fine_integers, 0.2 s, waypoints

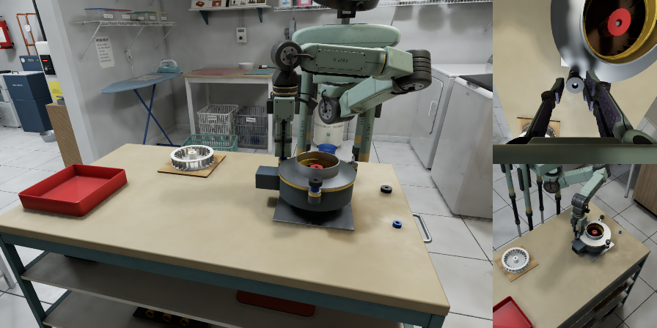R 644 -146 147, 0 0 -100, 99 11 0, 37. Base. Camera 1411 -34 456, -87 -25 -42, -27 96 -3
64419,-14600,14736,-21007,-23347,42,3724,0,0,0

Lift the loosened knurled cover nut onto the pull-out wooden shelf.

64460,-14603,14839,-25890,-17774,37,3726,-25,-50,-1
